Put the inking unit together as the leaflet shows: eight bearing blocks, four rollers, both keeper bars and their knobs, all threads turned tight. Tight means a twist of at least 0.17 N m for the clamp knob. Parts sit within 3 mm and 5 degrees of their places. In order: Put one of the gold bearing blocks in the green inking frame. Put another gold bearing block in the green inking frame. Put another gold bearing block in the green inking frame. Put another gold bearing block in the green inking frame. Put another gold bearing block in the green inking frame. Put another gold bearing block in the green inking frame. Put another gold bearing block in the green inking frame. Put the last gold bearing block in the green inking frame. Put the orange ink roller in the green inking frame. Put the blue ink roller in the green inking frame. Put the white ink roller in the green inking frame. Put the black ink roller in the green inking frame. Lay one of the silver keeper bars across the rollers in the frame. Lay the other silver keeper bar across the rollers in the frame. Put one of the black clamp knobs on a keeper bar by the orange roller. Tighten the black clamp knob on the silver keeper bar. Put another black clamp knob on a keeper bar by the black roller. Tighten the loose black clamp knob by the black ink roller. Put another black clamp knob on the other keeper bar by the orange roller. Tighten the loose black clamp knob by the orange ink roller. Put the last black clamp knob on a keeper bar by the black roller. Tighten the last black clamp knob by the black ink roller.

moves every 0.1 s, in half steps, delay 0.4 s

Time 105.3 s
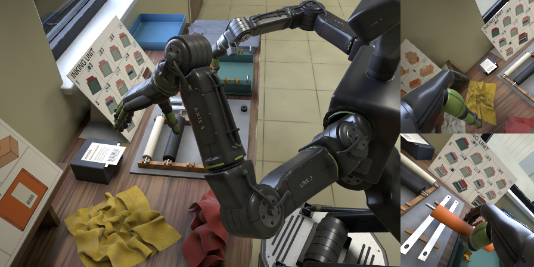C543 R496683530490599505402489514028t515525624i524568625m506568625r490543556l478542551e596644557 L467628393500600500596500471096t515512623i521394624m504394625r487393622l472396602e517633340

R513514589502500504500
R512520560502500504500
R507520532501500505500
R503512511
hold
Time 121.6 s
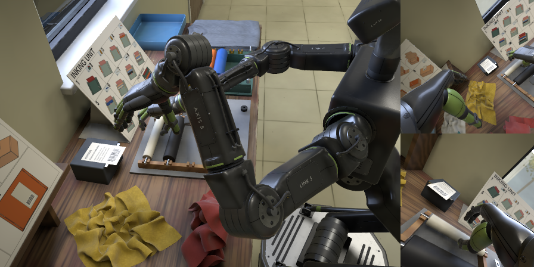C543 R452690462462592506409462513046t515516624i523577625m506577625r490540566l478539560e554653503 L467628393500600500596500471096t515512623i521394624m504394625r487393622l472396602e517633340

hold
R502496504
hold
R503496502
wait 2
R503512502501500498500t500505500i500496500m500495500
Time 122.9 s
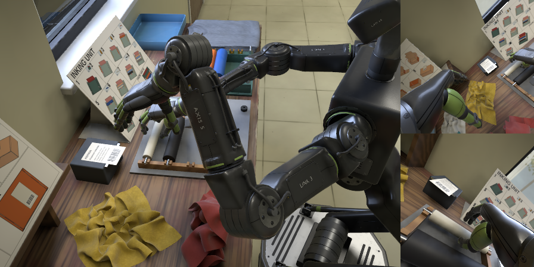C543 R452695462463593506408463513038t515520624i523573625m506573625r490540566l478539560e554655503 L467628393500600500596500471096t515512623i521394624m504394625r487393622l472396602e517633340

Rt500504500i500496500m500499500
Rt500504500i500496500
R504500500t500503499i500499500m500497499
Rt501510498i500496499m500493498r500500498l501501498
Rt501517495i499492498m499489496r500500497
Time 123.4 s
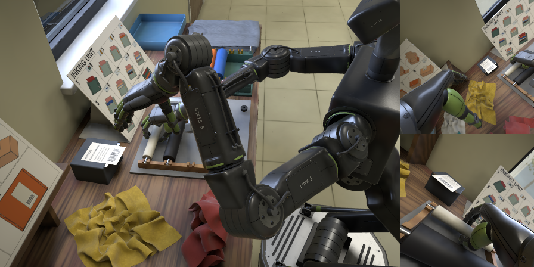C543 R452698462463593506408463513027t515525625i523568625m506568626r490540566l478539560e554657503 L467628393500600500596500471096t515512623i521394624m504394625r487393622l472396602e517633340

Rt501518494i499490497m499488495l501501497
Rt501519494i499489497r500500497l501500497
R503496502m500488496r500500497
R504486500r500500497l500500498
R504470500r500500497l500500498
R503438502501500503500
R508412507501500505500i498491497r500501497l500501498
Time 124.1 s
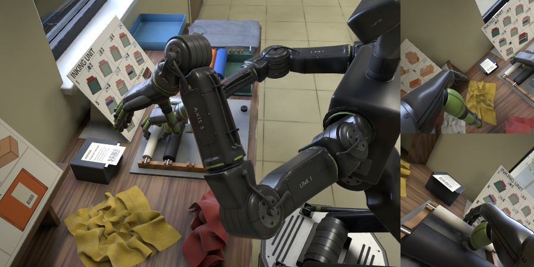C543 R452699462463593506408463512024t515528624i524567625m506567625r490540562l479540556e554657503 L467628393500600500596500471096t515512623i521394624m504394625r487393622l472396602e517633340

R523408527501500510500e509454544
R541422554502500513500e521460575
R554450578502500513500t502520494i499492498r499501498l500501498e536478597
R563478587503500511500e548500604
R567492592503500511500e554506598
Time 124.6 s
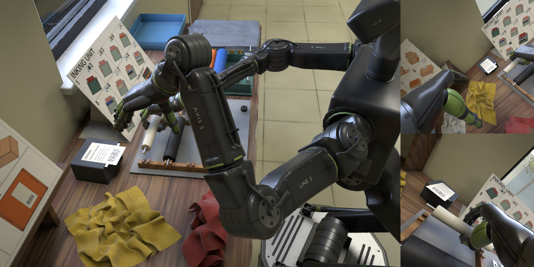C543 R454683464460591507410459512024t515527624i523566625m507566625r490541558l479540553e555650508 L467628393500600500596500471096t515512623i521394624m504394625r487393622l472396602e517633340

R567498592502500513500r500501499e562510596
R567500592502500513500e572518590
R567500592503500511500e576516581
R567500592505500512500e581514575
R567498592504498514500e591512571
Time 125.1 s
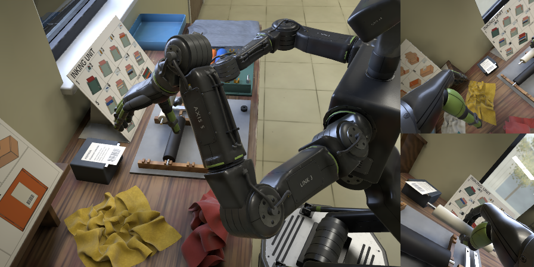C543 R469677487449586509415449511024t516527624i523567625m507566625r490542556l478541551e569648535 L467628393500600500596500471096t515512623i521394624m504394625r487393622l472396602e517633340

R567504592502498513500e596520562
R567498592502500513500e601514556
R567498592503500511500e603516546
R565502591503500511500e605514538
R565496591502500513500e608512528
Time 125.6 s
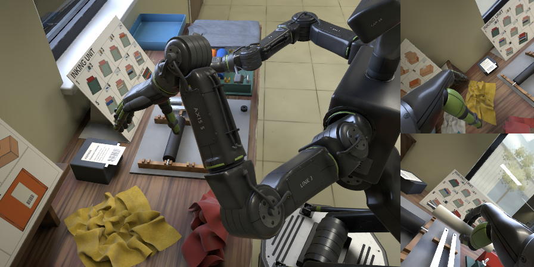C543 R484677509440580511421439509024t516527624i523567625m507566625r490542556l478541551e587652552 L467628393500600500596500471096t515512623i521394624m504394625r487393622l472396602e517633340

R568502590502500513500e611514520
R565498591504500514500e610512513
R565502591502500513500e604510505
R564506590502500513500
R561516586502500513500
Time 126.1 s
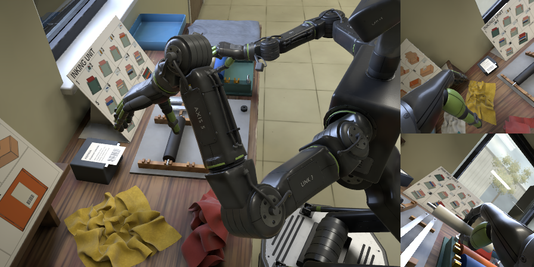C543 R501677533432572512428431507024t516527624i523566625m507566625r490542556l478541551e615656564 L467628393500600500596500471096t515512623i521394624m504394625r487393622l472396602e517633340

R550536569502500513500
R536550549502500513500t500520495r500501500
R520546525505500512500
R508532509505500512500
R503516502502500508500
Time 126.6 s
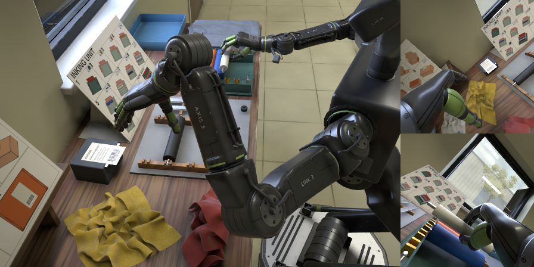C543 R519681558423562514438422505024t516527624i523566625m507566625r490542556l478541551e645663564 L467628393500600500596500471096t515512623i521394624m504394625r487393622l472396602e517633340

hold
hold
hold
hold
hold
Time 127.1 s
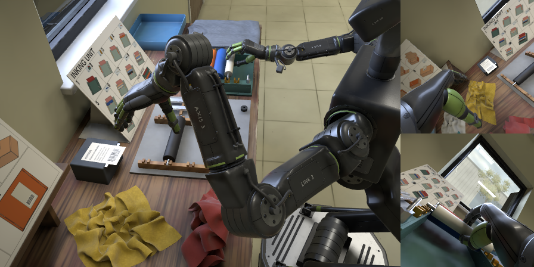C543 R521689562419556515444417504024t515526625i523566625m507565625r490543556l478541551e649673560 L467628393500600500596500471096t515512623i521394624m504394625r487393622l472396602e517633340

R501496498t500521493m499491497
hold
R501498498
R501498498
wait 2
R501494498502500501500
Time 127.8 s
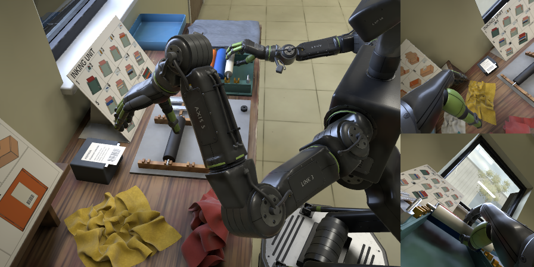C543 R521689562419556515444417503024t515526624i523566625m506565625r490543556l478541551e649673560 L467628393500600500596500471096t515512623i521394624m504394625r487393622l472396602e517633340

R499496497502502501500
R499506497e495500501
R501514498e496504500
R500512496
R501506494
R501504494497500501500
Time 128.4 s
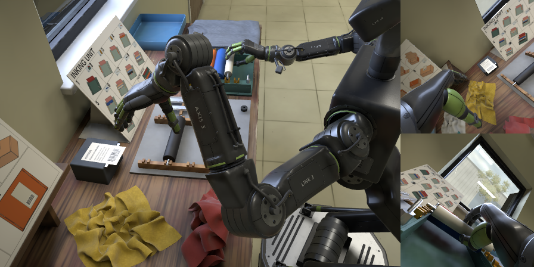C543 R521690561418556516444417503024t515526624i523566625m506566625r490543556l478541551e648673560 L467628393500600500596500471096t515512623i521394624m504394625r487393622l472396602e517633340

R503506499495500501500
R502506501
R502504501497500501500
R503502502497500501500
R503500502
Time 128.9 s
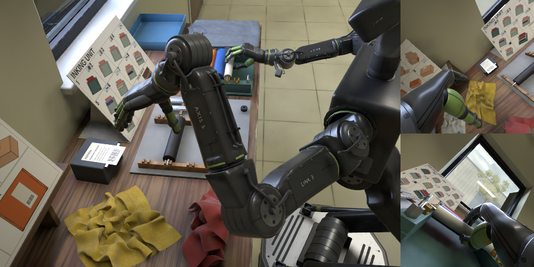C543 R521692560418556515444417505024t514526624i523566625m506566625r490543556l478541551e648675560 L467628393500600500596500471096t515512623i521394624m504394625r487393622l472396602e517633340

hold
hold
R500498500t501516496i500494499m500493498
R500498500501500498500t500505499i500498500m500498499
Rt500499500i500501500m500501500
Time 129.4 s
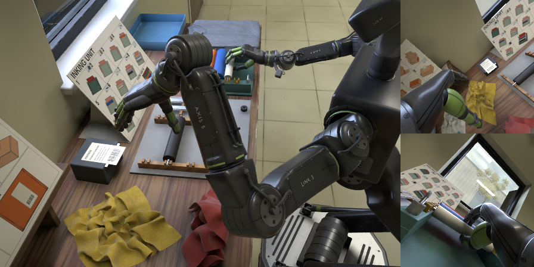C543 R521694561418556514445417506024t515526624i523566625m506566625r490543556l478541551e648676559 L467628393500600500596500471096t515512623i521394624m504394625r487393622l472396602e517633340

R503498499500500500500t500497500i500503500m500503500
R504498500t500496500i500505500m500505500
R507496500t500485499i500517500m500517499r500498503l500500503
R513492498t500487500i500513500m500515500r500497504l500499503
R518484497t500491500m500510500r500499505l501498506
R518460492499500497500r500499503l500499504
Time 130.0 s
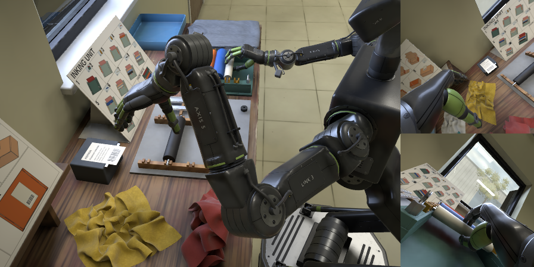C543 R521694561418556514444417506031t515523625i523569625m506569626r490543556l478541551e648676559 L467628393500600500596500471096t515512623i521394624m504394625r487393622l472396602e517633340

R513440482499500495500i500501500l500500503
R495436453498500492500r500500502l500500502
R476446426498500492500r500500502
R459468407499500490500
R450488402499498490500r500500502l500500501e412500512
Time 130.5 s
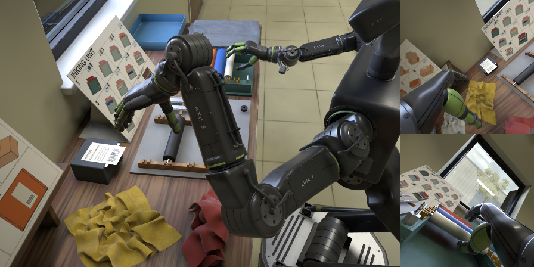C543 R524688559419557514443418507056t515511624i523582625m506583625r490541561l478540557e651672560 L467628393500600500596500471096t515512623i521394624m504394625r487393622l472396602e517633340

R446496402499498490500r500500502
R445496403499500490500r500500502
R445498403497500489500r500500502
R445496403499500490500l501499501e381510478
R447496404498500492500e382504469
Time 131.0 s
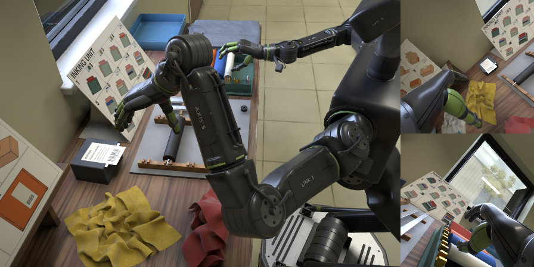C543 R513679535424564513436423508056t515511624i523582625m506583626r490540564l478540559e633666564 L467628393500600500596500471096t515512623i521394624m504394625r487393622l472396602e517633340

R447496404498500492500e386500462
R447498404499500490500e387500451
R447494404498500492500e392502440
R447496404498500492500e398500432
R447496404498500492500e404492426
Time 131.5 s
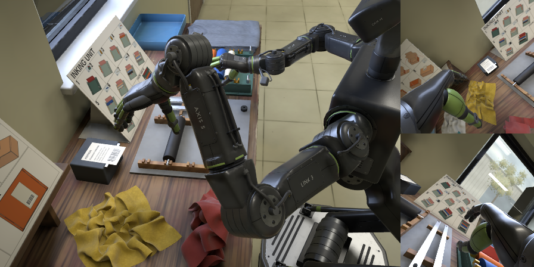C543 R498679509431571511429430509056t515511624i523582625m506583626r490540566l479539560e602668558 L467628393500600500596500471096t515512623i521394624m504394625r487393622l472396602e517633340

R447496404498500492500e412490421
R447496404498500492500e420492414
R448502405498500492500e429492411
R449510408498500492500e439492409
R458530425498500492500e454486425
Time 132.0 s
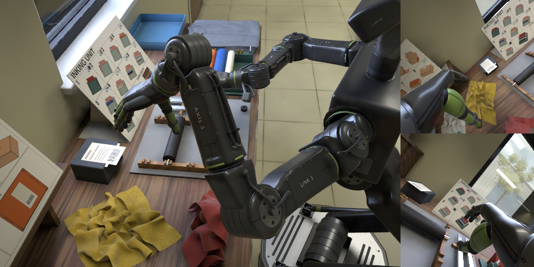C543 R483679483437577510423437510056t515511624i523582625m506583626r490540566l479539560e575667539 L467628393500600500596500471096t515512623i521394624m504394625r487393622l472396602e517633340

R470546444498500492500e469488443
R484542472498500492500
R496528491498500492500
R502514501
hold
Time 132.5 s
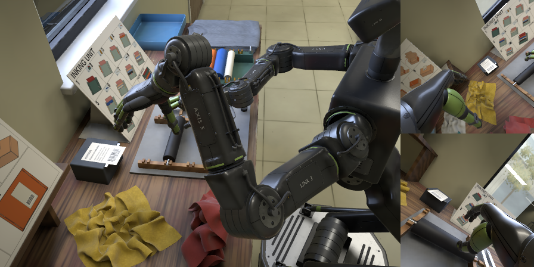C543 R471684462444582510419443511056t515511624i523582625m506583626r490540566l479539560e562665521 L467628393500600500596500471096t515512623i521394624m504394625r487393622l472396602e517633340

hold
hold
hold
hold
R503498502
hold
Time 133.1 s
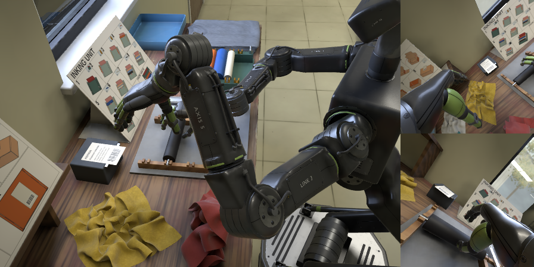C543 R470690459448585509416447512056t515511624i523582625m506583626r490540566l479539560e560665516 L467628393500600500596500471096t515512623i521394624m504394625r487393622l472396602e517633340

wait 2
R502516501t500505500i500495500m500495500
R502532501500498500500
R502536501i500495500m500495500
R503528502t500504500i500495500m500495500
R503520502t500504500i500495500m500495500
R503512499t500504500i500495500m500495500
R503506499t500504500i500495500m500495500
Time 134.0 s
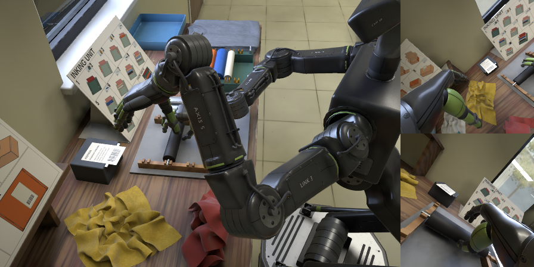C543 R470694459448585508416447511050t515514625i523579625m506579626r490540566l479539560e560668516 L467628393500600500596500471096t515512623i521394624m504394625r487393622l472396602e517633340

Rt500504500i501500500m500499500e496494495
Rt500505500
Rt500505500
Rt500503500i499497500m500496499
R502498501t501510498i499492499m500492498r500500498l500501498
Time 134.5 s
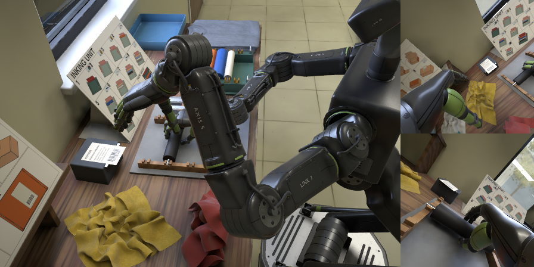C543 R470699460447585508416447511038t515520625i523573626m506573626r490540566l479539560e561670516 L467628393500600500596500471096t515512623i521394624m504394625r487393622l472396602e517633340

R502498501t502517495i499489498m500488496r500500497l501500497
Rt502519494i499489497m500488496
Rt502520494i499488497m500488496r500500497l501500497
R504486500i499489498r500500497
R504470500l500500498
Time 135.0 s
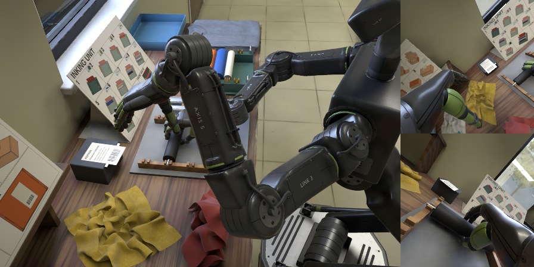C543 R470699460448585508416447511036t515522625i524574626m506573626r490540566l479539559e561670516 L467628393500600500596500471096t515512623i521394624m504394625r487393622l472396602e517633340

R503436499r500500497l500500498
R506410506e492454507
R521410528501500503500m499490497r500500497l500501498e501442531
R535426555502500504500e521452560
R547454578501500505500e538474578
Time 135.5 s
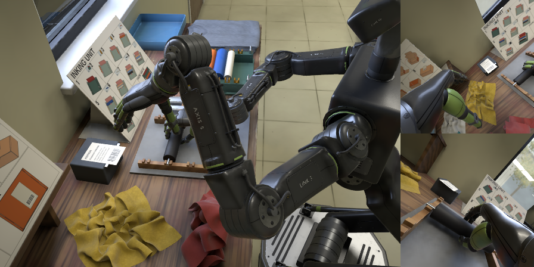C543 R470696459448585508416447511034t515522624i524571625m507571625r490540561l479539555e560667517 L466628393500600500596500471096t515512623i521394624m504394625r487393622l472396602e517633340

R553478588r499501498l500501498e551492583
R557492593502500504500e560500581
R558494591502500504500e568504579
R556498590501500505500r500502499l500501499e576504576
R555498592e580498569
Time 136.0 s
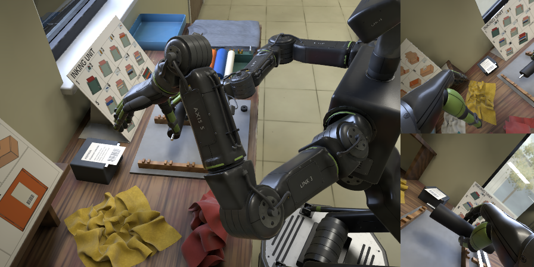C543 R476679469446583509417445511034t515522624i524571625m506571625r491540558l479540553e564658528 L467628393500600500596500471096t515512623i521394624m504394625r487393622l472396602e517633340

R558498591501500503500e586496563
R558496591502500504500e593500559
R556498590502500504500e599500553
R556498590501500505500e605494547
R556496590
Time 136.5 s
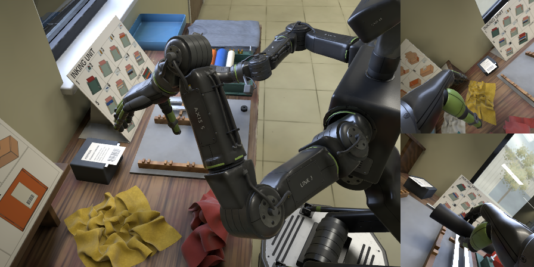C543 R492678497442581510419442510034t515522624i524571625m506571625r490542556l478542551e589659553 L467628393500600500596500471096t515512623i521394624m504394625r487393622l472396602e517633340

R556496590501500503500
R556496590502500504500
R558496591501500505500
R558496591501500505500e606486504
R556498590t500522495i499491498e600482498
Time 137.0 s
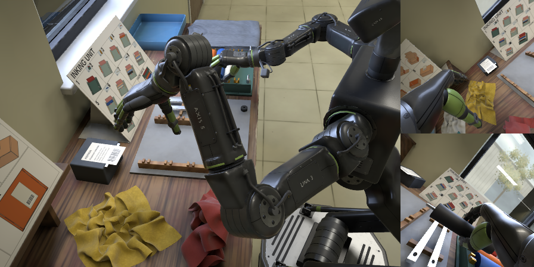C543 R505678519439579511422439509034t515522624i524571625m506571625r490542556l478542551e611658563 L467628393500600500596500471096t515512623i521394624m504394625r487393622l472396602e517633340

R556504590502500504500e593484491
R554512587501500505500e580492486
R544528572e561500487
R533540554500500504500e539510488
R520540530501500505500
